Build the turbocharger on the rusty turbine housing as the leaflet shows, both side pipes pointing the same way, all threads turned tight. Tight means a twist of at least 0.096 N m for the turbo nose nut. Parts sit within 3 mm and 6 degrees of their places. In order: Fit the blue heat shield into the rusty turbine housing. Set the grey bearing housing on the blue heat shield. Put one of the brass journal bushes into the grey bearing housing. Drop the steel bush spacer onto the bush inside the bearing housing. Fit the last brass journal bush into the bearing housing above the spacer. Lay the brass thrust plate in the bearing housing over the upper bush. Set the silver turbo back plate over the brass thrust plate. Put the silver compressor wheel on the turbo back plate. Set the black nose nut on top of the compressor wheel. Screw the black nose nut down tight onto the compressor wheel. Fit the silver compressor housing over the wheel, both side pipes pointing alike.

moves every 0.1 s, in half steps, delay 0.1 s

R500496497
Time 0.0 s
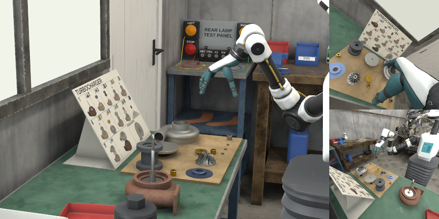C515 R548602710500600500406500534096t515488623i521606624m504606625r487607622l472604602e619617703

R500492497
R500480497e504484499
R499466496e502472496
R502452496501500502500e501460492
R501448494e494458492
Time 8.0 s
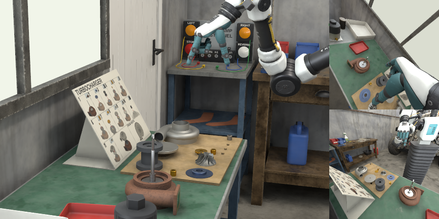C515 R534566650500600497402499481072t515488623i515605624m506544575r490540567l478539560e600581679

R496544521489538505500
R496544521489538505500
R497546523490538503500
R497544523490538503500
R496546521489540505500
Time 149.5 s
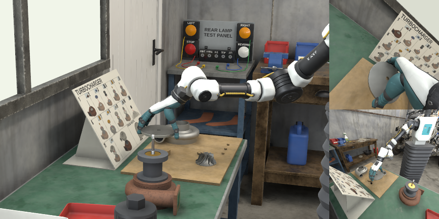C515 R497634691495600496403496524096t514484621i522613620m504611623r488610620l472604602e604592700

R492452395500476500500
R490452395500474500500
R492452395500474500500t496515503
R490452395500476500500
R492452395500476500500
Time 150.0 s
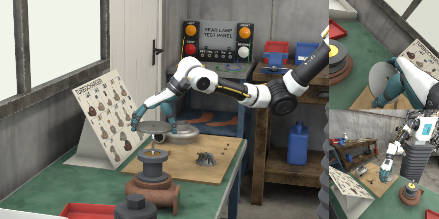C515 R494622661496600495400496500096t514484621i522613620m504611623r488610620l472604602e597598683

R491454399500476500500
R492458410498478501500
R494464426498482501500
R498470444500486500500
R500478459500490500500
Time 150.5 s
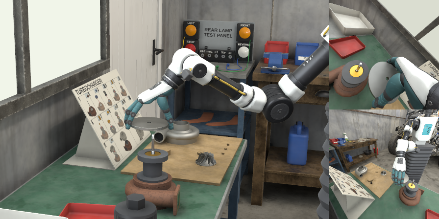C515 R492613640497600494402496482096t514484621i522613620m504611623r488610620l472604602e589599663

R501486478t496514502i499483505r501492502
hold
hold
hold
hold
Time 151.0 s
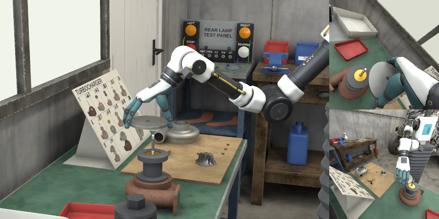C515 R491611635498600494403496478096t514484621i522612620m504611623r487610620l472604602e587598658

hold
R504494500
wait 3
Rt497513503i498482505r502492502
hold
hold
R508496473
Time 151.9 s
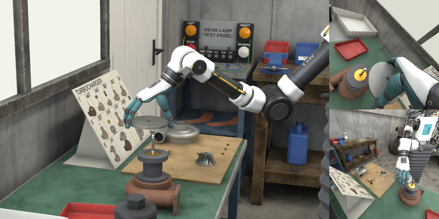C515 R492611635498600494403496478096t514483620i522611621m504610624r488609620l472604602e587598659

R514498446499500498500
R519498429t498515503i498484505
R520498430499500498500
R518498440
R512498458
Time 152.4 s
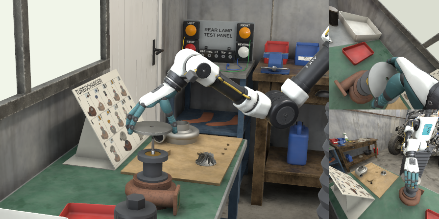C515 R495612621499600493402497478096t515483620i521612621m504610623r488609620l472604602e588600647

R508500477
R505504491
R504508498
R503510501
R502518499
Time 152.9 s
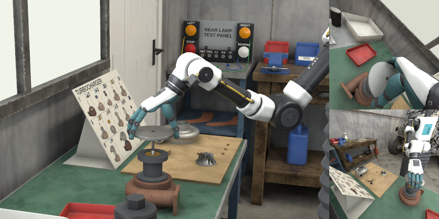C515 R496614617499600493402497478096t516483620i521612621m504610623r488609620l472604602e590600642

R502528499500500500500
R504534498
R504534498t496514503i498482505r502492503
R504530498
R504528498
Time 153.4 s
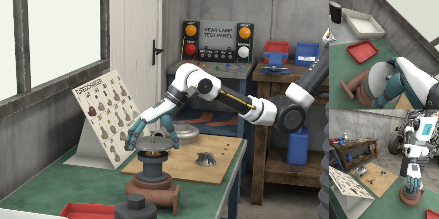C515 R496622617499600493402498478096t515483620i521612621m504610623r488609620l472604602e592602643

R504524498i498483505r501489503
R504518498
R504508498
hold
hold
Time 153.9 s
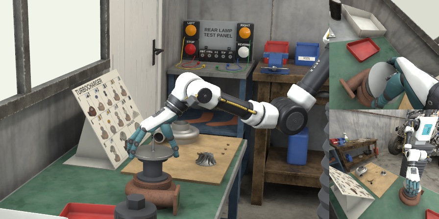C515 R496628617499600493402498478096t515482620i521612621m504610624r487608621l472604602e594603643

R504496498t498511502i499488504m501492501r502492502l500499501
Rt499504501i500496502m500497501r501497501l500500501
Rt500499499i500501499m500501499r500501499l500501499
Rt499496498i500502498m500503498r500503498l500503497
Rt498495497i500504497m500504497r500504497l500504497
Rt504490494i500509493m500507494r500512492l500511493
Rt502493495i500507495m500509493l499514489
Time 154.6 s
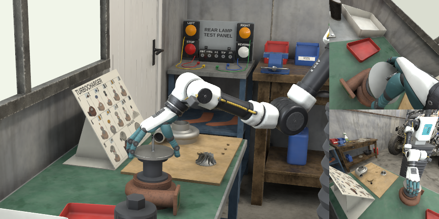C515 R496628617499600493402498478096t515479618i521615619m504613622r487612619l473603603e594604643

Rt498496497i500503498m500506496
R503494501t497500499r500502498
R503472501l499503497
R501448502l499503497
R500428511500506500500
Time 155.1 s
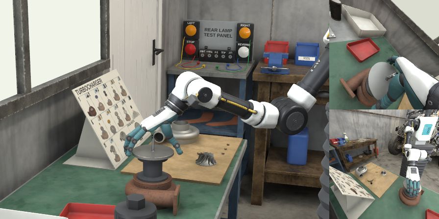C515 R496626617499600493402498478096t515473614i521621615m504621616r487622612l472614595e594603643

R501422522500510500500
R498424531500514500500
R498436536500516500500
R498452531500514500500
R499464522500510500500
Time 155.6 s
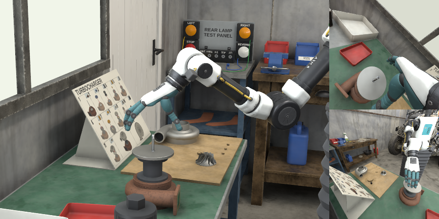C515 R495609623498600493401497487096t514473614i521621615m504621616r487622612l472614595e588599645

R500480511
R502490504502502499500
hold
hold
hold
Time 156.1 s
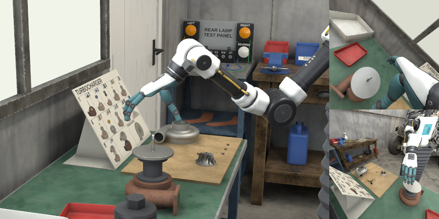C515 R494605626498600493400498492096t514473614i521621615m504621616r487622612l472614595e586598647

Rt501500500i500499501
Rt501503503i501496504m501498502r500491504l500502498
R504496498t502507506i502491507m501493505r500456504l501482510
Rt499512508i502487508m502488508r502426480l504444506
Rt500512506i501488506m502488507r503433455l506428479
Rr504464456l505448455
